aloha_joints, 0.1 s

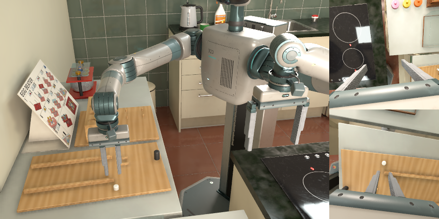R joints 86 -3 -83 54 -98 94 -6, 710 79 63, -1 -1 -100, 89 -47 0, 32. L joints 131 80 -104 119 109 -110 107, 413 475 263, 0 0 -100, 91 -42 0, 128. Torso joints 672. Base. Camera 1086 889 743, -53 -71 -46, -80 60 -1
[2.290, 1.400, -1.813, 2.079, 1.909, -1.916, 1.861, 1.00, 1.493, -0.055, -1.441, 0.940, -1.712, 1.645, -0.102, 0.25, 0.672, 0.000, 0.000, 0.000]

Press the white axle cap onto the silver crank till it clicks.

[2.290, 1.399, -1.813, 2.080, 1.911, -1.915, 1.863, 1.00, 1.490, -0.139, -1.450, 0.806, -1.727, 1.611, -0.150, 0.25, 0.672, 0.000, 0.000, 0.000]
